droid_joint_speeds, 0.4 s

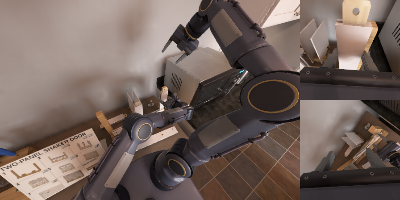R joints -19 -4 -29 69 -2 84 -146, 430 -375 1365, 50 21 -84, -63 -58 -52, 80. L joints -64 88 23 49 -101 80 -70, 427 -369 1041, 91 1 -41, 1 -100 0, 57. Torso joints 586. Base. Head -29 49. Camera 41 -41 1597, 58 -31 -75, -48 -88 0

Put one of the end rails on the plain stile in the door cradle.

[0.00, 0.00, 0.00, 0.00, 0.00, 0.00, 0.00, 0.27, 0.00, 0.08, -0.03, -0.10, -0.01, -0.04, -0.02, 0.58, 0.000, 0.000, 0.000, 0.000, 0.00, 0.00]
